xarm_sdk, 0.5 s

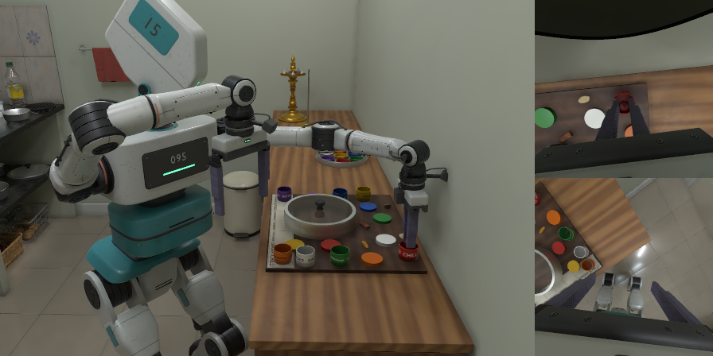R 372 18 1024, 0 0 -100, 0 -100 0, 128. L 595 437 827, 4 4 -100, 71 -71 0, 22. Base. Camera 1118 -648 1491, -65 66 -38, 71 70 -1
right.set_servo_cartesian([371.9, 18.2, 1024.4, -179.9, -0.1, -0.1])
right.set_gripper_position(850)
left.set_servo_cartesian([594.8, 437.0, 827.3, -179.9, -3.1, 44.9])
left.set_gripper_position(145)
base.move(0.0, 0.0, 0.0)

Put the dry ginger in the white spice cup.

right.set_servo_cartesian([371.9, 18.1, 1024.4, -179.9, -0.1, -0.1])
left.set_servo_cartesian([594.9, 436.9, 827.5, -180.0, -3.0, 44.9])
left.set_gripper_position(245)
